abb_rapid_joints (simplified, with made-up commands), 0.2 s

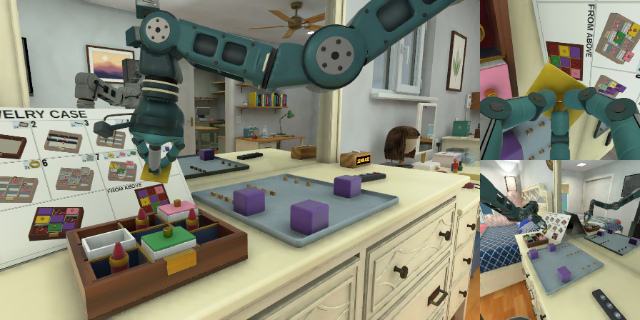R joints -49 47 60 3 -99 74, 531 395 147, 62 -16 -77, 66 -42 62, 9, tips 0 -13 152, 11 6 152, -11 6 152. Torso joints 845. Base. Camera -12 586 238, 79 -59 -15, -60 -80 -2
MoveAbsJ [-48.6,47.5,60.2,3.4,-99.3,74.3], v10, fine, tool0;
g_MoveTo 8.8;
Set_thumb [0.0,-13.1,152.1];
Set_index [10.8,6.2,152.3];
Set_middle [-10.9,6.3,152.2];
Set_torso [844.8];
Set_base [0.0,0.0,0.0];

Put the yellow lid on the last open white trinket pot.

MoveAbsJ [-50.6,50.6,55.9,10.7,-93.2,93.1], v300, fine, tool0;
g_MoveTo 0.0;
Set_thumb [0.0,-6.4,148.8];
Set_index [2.6,1.7,147.7];
Set_middle [-2.7,1.7,147.7];
Set_base [0.1,0.0,0.0];
